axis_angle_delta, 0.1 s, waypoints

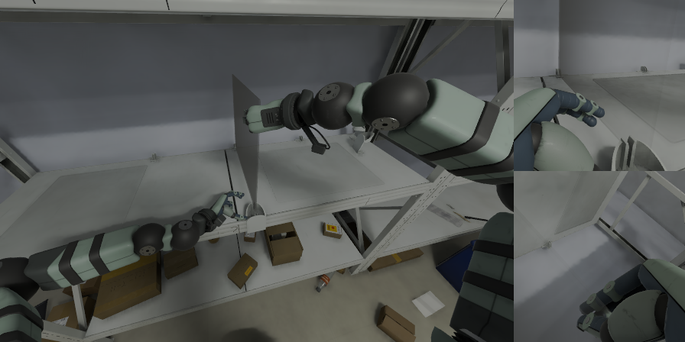R 548 -50 1375, 95 10 -30, -15 98 -15, 0, tips 13 33 104, 19 44 106, 4 42 105, -10 39 101. L 509 2 1097, 20 -82 -54, -98 -11 -19, 70, tips 13 2 104, 20 -81 106, 5 -80 105, -8 -34 55. Base. Head -6 39. Camera 140 -8 1547, 77 -8 -63, -10 -99 0

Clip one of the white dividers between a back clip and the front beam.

right position: -1.4 -0.2 -1.8; rotation: -0.42 0.91 0.01 0.3; thumb: -0.2 3.2 -1.9; index: -0.4 -2.3 -1.2; middle: 0.0 -0.4 -0.2; ring: 0.1 -0.4 -0.3
left position: 0.0 -0.1 0.0; rotation: 0.04 -0.90 -0.44 0.6; gripper: 7.0; thumb: 0.0 0.0 0.0; index: 0.0 0.0 0.0; middle: 0.0 0.1 0.0; ring: 0.0 0.0 0.0
base: 0.0 0.0 0.0
head: 1.0 0.2
